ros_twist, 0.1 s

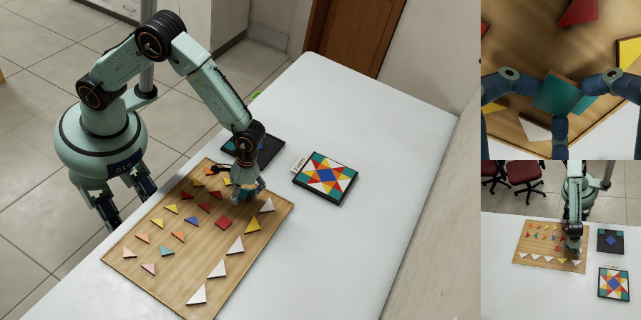R 465 157 38, 0 -1 -100, -33 94 -1, 42, tips 0 -29 133, 25 14 132, -26 14 132. Base. Camera 987 -476 1036, -45 53 -72, 70 71 8

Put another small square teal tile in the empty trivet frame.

twist: {linear: {x: -0.104, y: 0.228, z: 0.006}, angular: {x: -0.01, y: -0.01, z: -0.11}}
gripper: {position: 0.027}
thumb: {thumb_x: 0.000, thumb_y: 0.000, thumb_z: 0.000}
index: {index_x: 0.000, index_y: 0.000, index_z: 0.000}
middle: {middle_x: 0.000, middle_y: 0.000, middle_z: 0.000}
cmd_vel: {linear: {x: 0.000, y: 0.000}, angular: {z: 0.00}}
